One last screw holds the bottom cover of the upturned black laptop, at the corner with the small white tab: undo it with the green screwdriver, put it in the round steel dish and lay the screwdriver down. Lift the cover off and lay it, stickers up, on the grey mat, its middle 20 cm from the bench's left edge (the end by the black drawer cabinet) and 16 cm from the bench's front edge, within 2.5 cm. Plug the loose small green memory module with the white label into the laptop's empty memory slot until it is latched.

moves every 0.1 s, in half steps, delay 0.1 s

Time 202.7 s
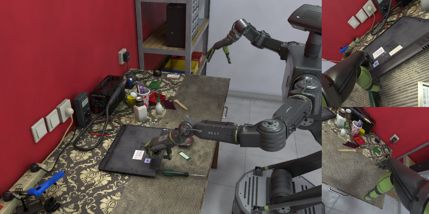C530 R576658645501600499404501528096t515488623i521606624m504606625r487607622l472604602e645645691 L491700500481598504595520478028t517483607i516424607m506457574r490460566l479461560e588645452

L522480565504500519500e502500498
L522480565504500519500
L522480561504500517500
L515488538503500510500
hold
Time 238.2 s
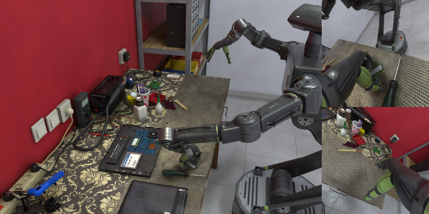C530 R576658645501600499404501528096t515488623i521606624m504606625r487607622l472604602e645645691 L524713494503600502421503438026t516482606i516425608m506456574r490460566l478461559e572650472

hold
hold
Lt500495500i500505500
hold
Li501505500
L504500501i501505500
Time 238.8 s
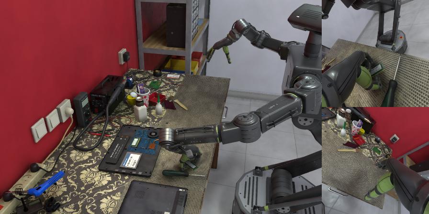C530 R576658646501600499404501528096t515488623i521606624m504606625r487607622l472604602e645645691 L524713494502600502421503438019t516478606i517430608m506456574r490460566l478461559e572650472

Li501505500
Lt500503500i500505500
Lt500504500i500505500
Li500505500
Li501505500
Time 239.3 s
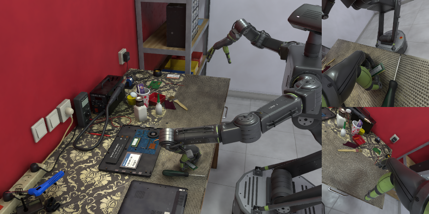C530 R576658646501600499404501528096t515488623i521606624m504606625r487607622l472604602e645645691 L525713494503600502421503438018t516480606i518437608m506456574r490460566l478461559e572650471

Li501505500
Li500501500
Lt500498500i500502499m500500499r500500499
Lt500496500i500503498m500500497r500500497l501500497
hold
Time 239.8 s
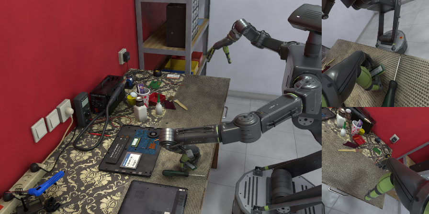C530 R576658646501600499404501528096t515488623i521606624m504606625r487607622l472604602e645645691 L525713494502600502421503438017t516480606i518439608m506456573r490460565l479461559e572650471

Lm500500497r500500497
Li501505498m500500497r500500497l500500498
Lt500498499m500500497r500500497l500500498
hold
Lm500500497r500499498l501499498
L502496500
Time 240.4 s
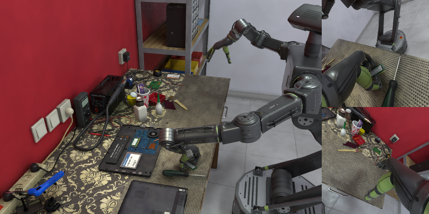C530 R576658646501600499404501528096t515488623i521606624m504606625r487607622l472604602e645645691 L524713494502600502421503438016t517479607i518438608m506456568r490460560l479461555e572650471

L502490500
L502482500m500499498r499499498l500499499
L502478500
L502472500500496500500
L502464500500490500500
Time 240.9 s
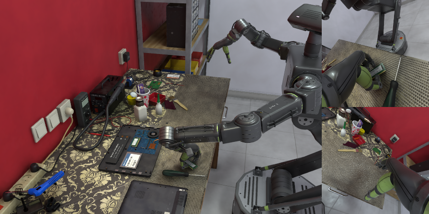C530 R576658645501600499404501528096t515488623i521606624m504606625r487607622l472604602e645645691 L524709494503600502422503437017t517479607i518439609m506455565r490459558l479459553e573648470

L498460504500482500500
L493464507500474500500e503482488
L486472514500466500500
L482482518500458500500
L477488521500452500500
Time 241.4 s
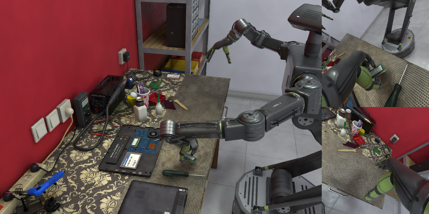C530 R576658646501600499404501528096t515488623i521606624m504606625r487607622l472604602e645645691 L521701496502600502442503419017t517479607i518439609m506455565r490459558l479459553e575645467

L477490521500450502500
L475488521500450502500
L475488521500452502500
L477490523500452502500e512492481
L477490523500450502500e515490480
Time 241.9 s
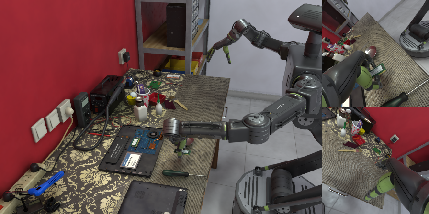C530 R576658645501600499404501528096t515488623i521606624m504606625r487607622l472604602e645645691 L515699502501600503480503402017t517479607i518439609m506455565r490459558l479459553e578644462

L475488523500450502500e514488482
L475490521500452500500
L473492523500452500500
L469494524500450502500
L466498526500450502500
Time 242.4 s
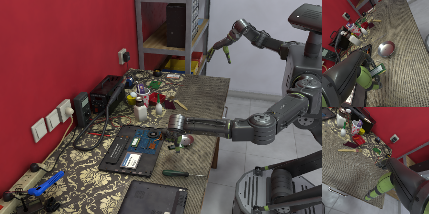C530 R576658645501600499404501528096t515488623i521606624m504606625r487607622l472604602e645645691 L506697509500600502532502405017t517479607i518439609m506455565r490459558l479459553e581642459

L462500527500452502500
L460502529500452502500
L460502529500450502500
L460502527500450502500e481482520
L460502527500450502500
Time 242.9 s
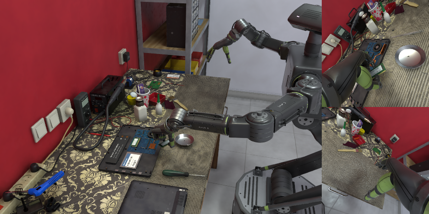C530 R576658646501600499404501528096t515488623i521606624m504606625r487607622l472604602e645645691 L496698515499600502568502426017t517479607i518439609m506455565r490459558l479459553e577640462

L460500527498450502500
L460502527498452502500
L460502527500450502500
L461502525500450502500
L469500520500462502500
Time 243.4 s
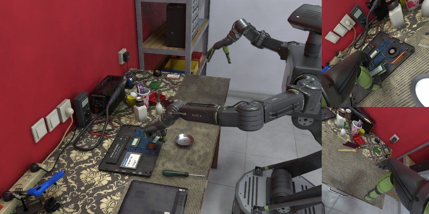C530 R576658646501600499404501528096t515488623i521606624m504606625r487607622l472604602e645645691 L485699523498600501593503465017t517479607i518439609m506455565r490459558l479459553e570636474

L487498510500480500500
hold
hold
L502498498t499498498r500499499
L494502501
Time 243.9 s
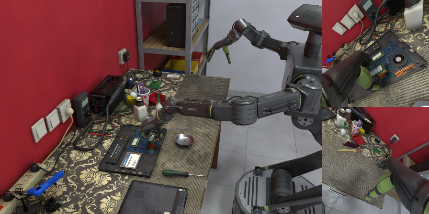C530 R576658645501600499404501528096t515488623i521606624m504606625r487607622l472604602e645645691 L482699525498600501597502477017t517479607i518439609m506455565r490459558l479459553e569636477

L481508508498502500500
L474512515
L470514514500502502500
L472514513500502502500
L476514511
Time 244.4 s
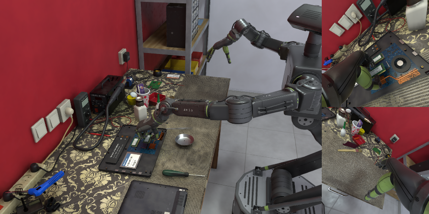C530 R576658646501600499404501528096t515488623i521606624m504606625r487607622l472604602e645645691 L474703528498600500597502476017t517479606i518438609m506455565r490458557l479459552e565640486

L483514508500502500500
L492514503
L500510500e497504510
Le499494504
hold
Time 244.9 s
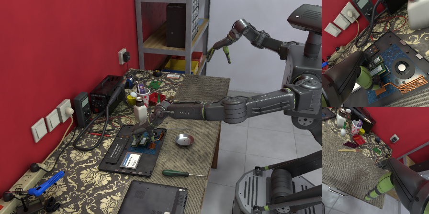C530 R576658646501600499404501528096t515488623i521606624m504606625r487607622l472604602e645645691 L472707529498600500597502475017t517479606i518438609m506455565r490458557l479459552e564642490

L502498500
hold
L502500500
L502504500500498502500
L502508500
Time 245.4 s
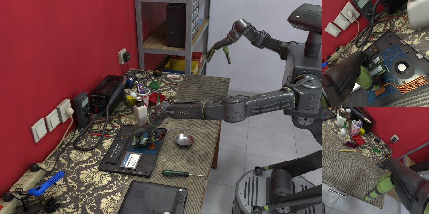C530 R576658646501600499404501528096t515488623i521606624m504606625r487607622l472604602e645645691 L472708529497600500597503475017t517479606i518438609m506455565r490458557l479459552e564642491

L502506500500498500500
L502504500
L502504500
L504504499
hold
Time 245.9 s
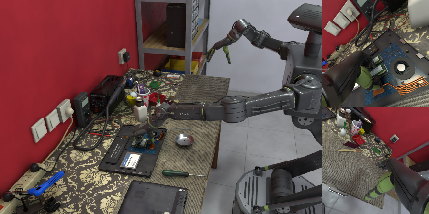C530 R576658646501600499404501528096t515488623i521606624m504606625r487607622l472604602e645645691 L472709529497600500597503476017t517479606i518438609m506455565r490458557l479459552e563643491

hold
Lt499498499i501504498
Lt499499500i500501500
Lt500501500i500499500
Lt498504500i499497500
Lt499506501i499495500
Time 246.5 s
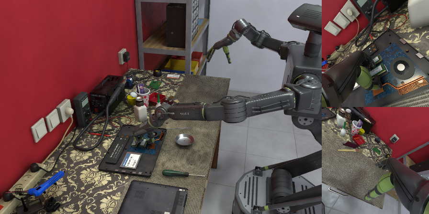C530 R576658646501600499404501528096t515488623i521606624m504606625r487607622l472604602e645645691 L472709529497600501597503476018t516479606i518438608m506455565r490458557l479459552e563643491

Lt497511507i498483499m500501504r500501504l500502502
Lt499511507i498482499m500501507l501502503
Lt499511506i499491499m500501507l500501505
L504510497t498512505i500501500m500500505r500500502
Lt498513504r500500502l500500503
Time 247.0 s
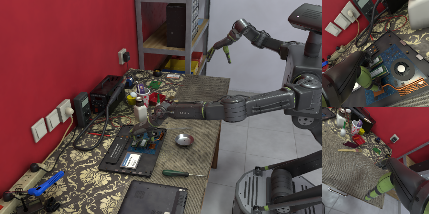C530 R576658646501600499404501528096t515488623i521606624m504606625r487607622l472604602e645645691 L471708530497600501597503476030t514484611i516422607m506457572r490459562l478461557e563643491

Lt499513503m500500502r500500502
Lt500513503r500500502l501500502
Lt501512502r500500502
Lt502505500r500500502
L506508497t502504500
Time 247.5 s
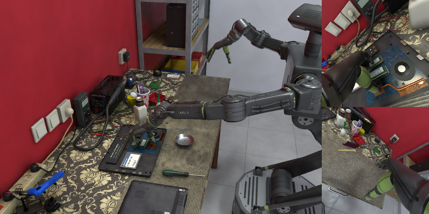C530 R576659646501600499404501528096t515488623i521606624m504606625r487607622l472604602e645645691 L471708529498600500597502476035t513491613i516424608m506457574r490459565l479461560e563643492

L506500497t503503500r500501501
L506484497503500508500t503503500
L506470497504500517500
L506460497506498519500t500497497
L508460499506498519500t500491494
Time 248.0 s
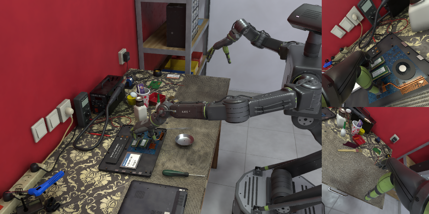C530 R576658646501600499404501528096t515488623i521606624m504606625r487607622l472604602e645645691 L472703529489599503597512477037t516492612i516424608m506457574r490460566l479461560e565639484

L506474501502500512500t500491495
Lt500494497
hold
hold
hold
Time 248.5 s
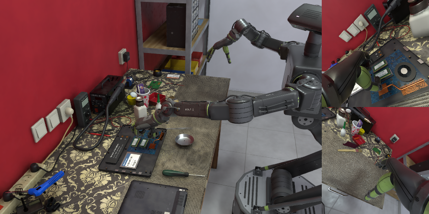C530 R576658646501600499404501528096t515488623i521606624m504606625r487607622l472604602e645645691 L472700529483599504596517477027t516483607i516424608m506457574r490460566l479461560e566637482

hold
L504498499
L504498497
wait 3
Lt504498501i500497502m500500501
Lt527484504i500481507m499501515r500500505l500500501
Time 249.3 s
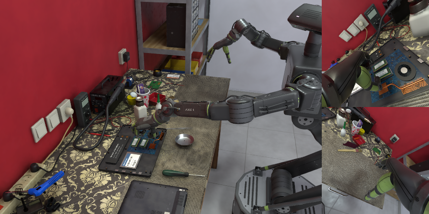C530 R576658646501600499404501528096t515488623i521606624m504606625r487607622l472604602e645645691 L473700529483599504596517477027t517482607i516423608m506457574r490460566l479461560e567637481

Lt546465497i503456504m497471545r498491535l499500514
Lt547447482i505448494m497419543r493449554l492480539
Lt524439469i508459485m499399512r492404529l483438537
Lt495447469i508481489m501426485r494413498l479424511
Lt486468481i506491492r500453482l487443488
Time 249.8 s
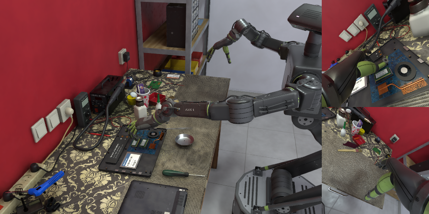C530 R576658646501600499404501528096t515488623i521606624m504606625r487607622l472604602e645645691 L473700529483599504596517477039t573419587i522364604m504367618r482387619l466420605e567637481

Lt490488494i501500501m500494495l497478488
Lt496506506i494521517m499520512r501506505
Lt492522513i490554528m499567515r502547516l503520512
Lt481535512i493578520m501595482r505587495l511557510
Lt470543500i498565507m503575456r506582457l517574479
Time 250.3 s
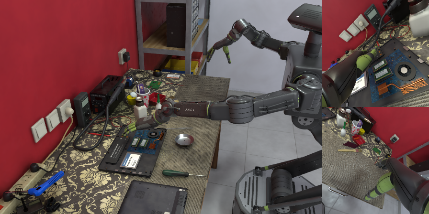C530 R576658646501600499404501528096t515488623i521606624m504606625r487607622l472604602e645645691 L473700529483599504596517477000t554413587i517397625m503402625r484395620l461396600e567637481

Lt473535493m502533458r505545451l513553460
Lt482522493l509519465
Lt492508497i500503499m500502493l503502486
Lt496504498i500505499m500500495r500500494l502500494
L502502500l500499496
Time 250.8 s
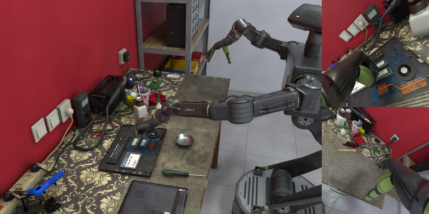C530 R576658646501600499404501528096t515488623i521606624m504606625r487607622l472604602e645645691 L473700529483599504596517477000t523454581i517449625m506457576r490460569l478462563e567637481

L504512501i500504499
L504516499i500501500
L504514499
L504510501
L502508500
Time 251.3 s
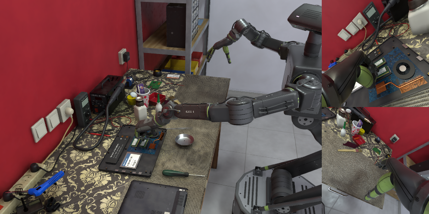C530 R576658646501600499404501528096t515488623i521606624m504606625r487607622l472604602e645645691 L473704528483599504596517477000t521456580i517452625m506456574r490460566l477461560e567639481

L502506500
L504502501
L506500501
L506500499
L506500499
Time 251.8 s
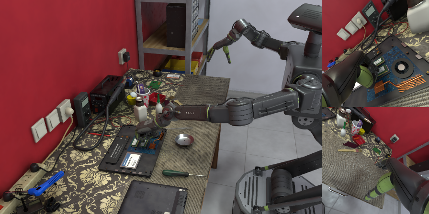C530 R576658646501600499404501528096t515488623i521606624m504606625r487607622l472604602e645645691 L473705529483599504596517477000t521456580i517452625m506456574r490460566l477461560e567640481

L506500499
L506500499
L508500497
Li500502499
hold
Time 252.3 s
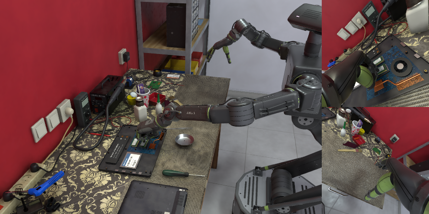C530 R576658646501600499404501528096t515488623i521606624m504606625r487607622l472604602e645645691 L475705528483598504596517477000t521456580i517452625m506456574r490460566l477461560e567640480

hold
hold
L500496500
L498492500
L494492497
